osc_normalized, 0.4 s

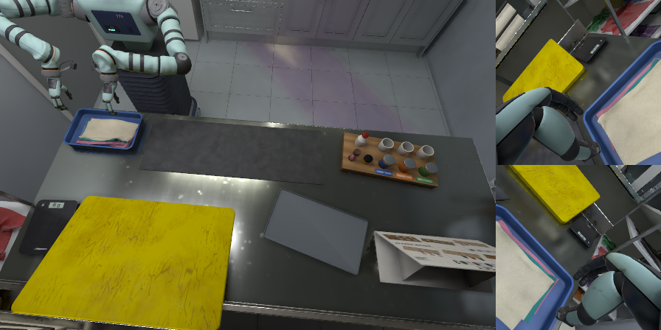R 543 -118 172, 0 -1 -100, 100 -1 0, 45, tips 13 11 104, 18 68 106, 3 68 105. L 544 95 173, 0 0 -100, -100 0 0, 45, tips 13 -11 104, 18 -68 105, 3 -68 105. Base. Camera 1202 717 1055, -44 -3 -90, -9 100 1

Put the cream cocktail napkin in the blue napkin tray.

done
